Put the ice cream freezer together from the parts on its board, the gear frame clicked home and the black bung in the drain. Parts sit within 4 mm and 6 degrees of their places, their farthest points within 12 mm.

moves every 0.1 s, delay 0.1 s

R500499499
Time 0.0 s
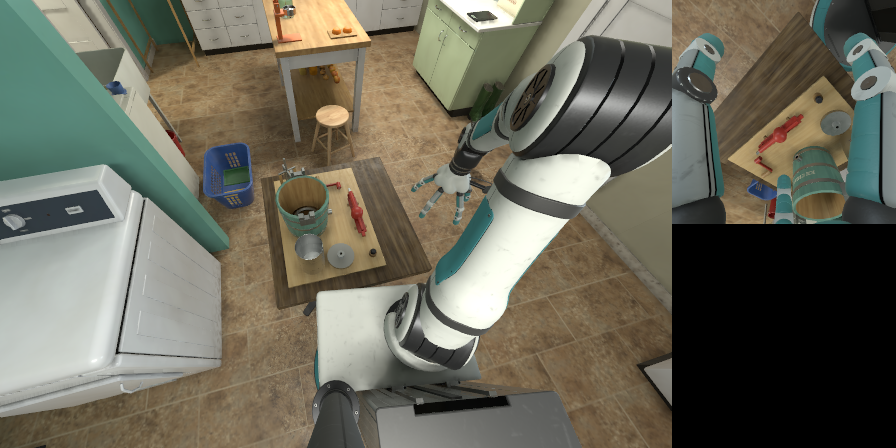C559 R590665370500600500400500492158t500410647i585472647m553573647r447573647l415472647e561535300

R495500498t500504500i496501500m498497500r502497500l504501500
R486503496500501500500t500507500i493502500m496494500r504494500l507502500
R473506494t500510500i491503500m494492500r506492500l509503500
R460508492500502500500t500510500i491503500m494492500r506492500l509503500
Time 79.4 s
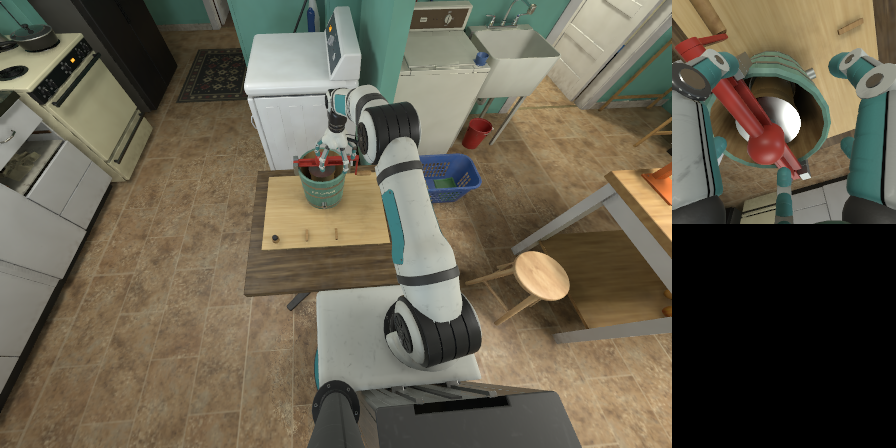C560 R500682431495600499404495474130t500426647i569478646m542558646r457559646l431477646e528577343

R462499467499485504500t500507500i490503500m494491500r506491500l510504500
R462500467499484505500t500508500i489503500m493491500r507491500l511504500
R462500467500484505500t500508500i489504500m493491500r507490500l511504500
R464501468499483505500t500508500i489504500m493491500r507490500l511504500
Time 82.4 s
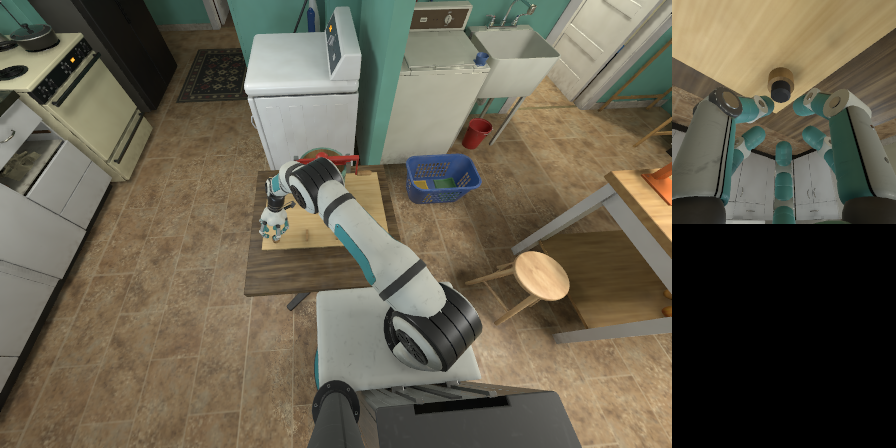C559 R434736377477594476489473404041t500471647i527491647m517523646r483523646l473491646e494605335

hold
R500506500
R500513501t500502499i499501500r501500500l501500500
R500518500t500504499i496501499m498497499r502498499l503501499
R500518500t500507498i492503497m495494497r505494497l508503497
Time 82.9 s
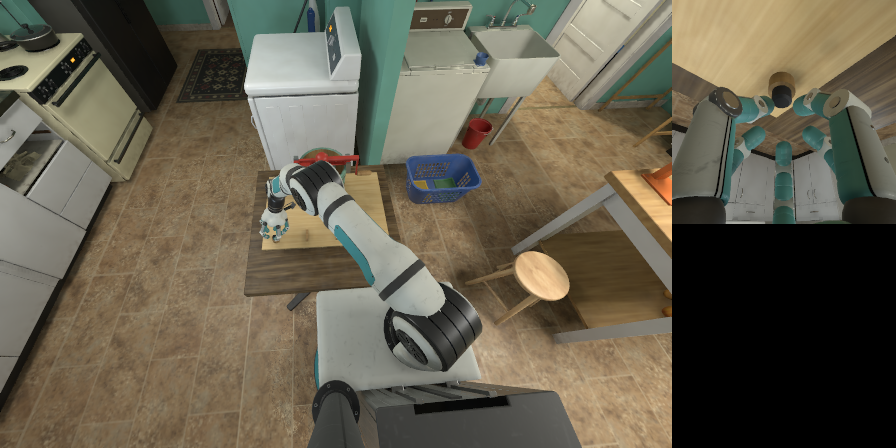C559 R434739378477594476489473404041t500471647i527491647m517523646r483523646l473491646e494608336

R500517500t500502500i498501500m499498500r501499500l502501500
R500513500t500503501i497501501m499498501r501498501l502501501
R501507499t500502501m499499502l501500502
Rt500504501i497501501m498498501r501498501l503501501
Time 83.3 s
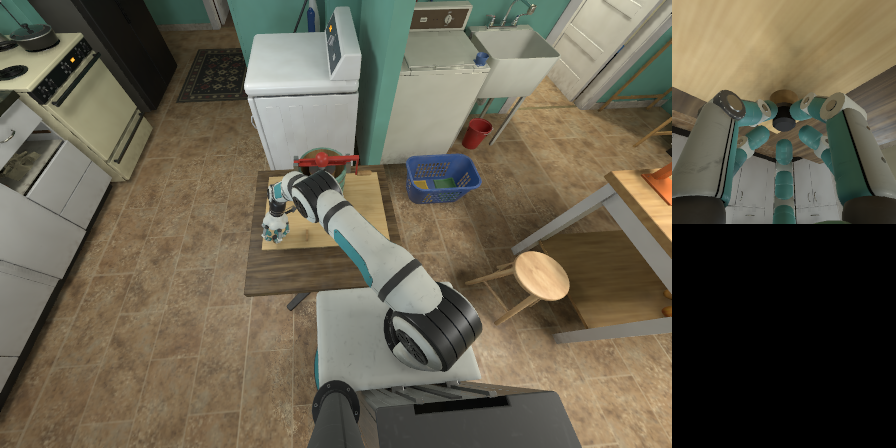C560 R434747378477594476489473404033t500476646i523493646m514519646r485520646l477493646e493616336

R501499499t500505500i495502500m497496500r502497500l505501500
Rt500505500i500500499m497496500r503497501l505502500
Rt500506500i500500499m497496500r503496500l505502500
Rt500501500m497496500r503496500l505502500
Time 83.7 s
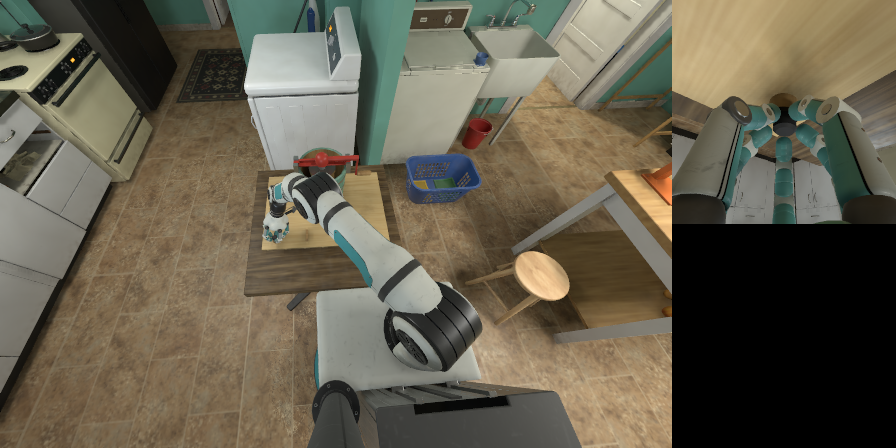C559 R434748378477594476489473404025t500481647i520493647m512516647r487518647l481494647e493617336

Rm500499499r503495499l506502499
Rt500504498i499500500m498496498r501498499l503501498
Rt500508497i494502498m495493496r503495497l507502496
Rt500511495i489503495m491489493r506492494l511504493
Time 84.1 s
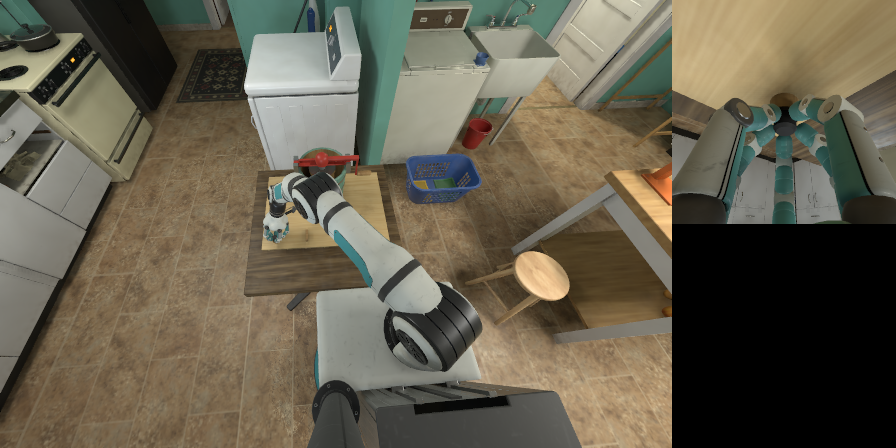C559 R433748378477594476489473404022t500481647i521493646m512516647r489515647l484495648e493617336

R501498499t500511495i488504494m490489493r507491494l512504493
R501490498i488503494
R501482498i492502496m491489493
R503480500502496496500t500510495
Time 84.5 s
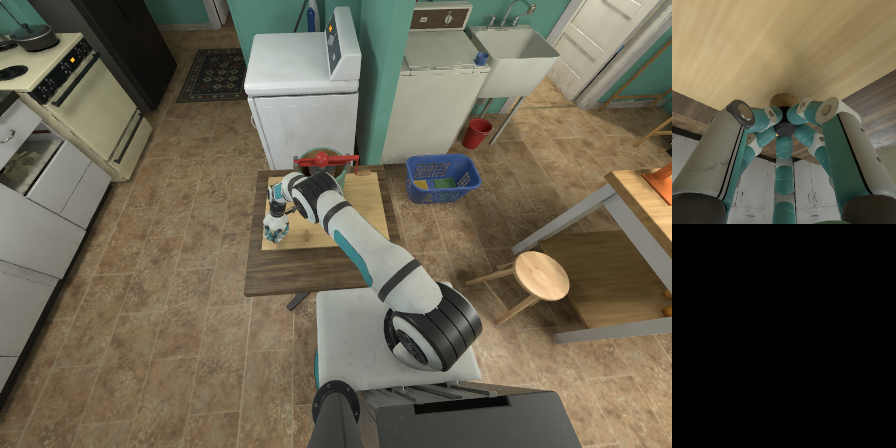C560 R434746378477594476489473404019t500483647i518495645m511515647r490514646l485495646e493615336

R506482501504493491500
R509485501506491487500
R513488502507491486500
R516491503508491485500
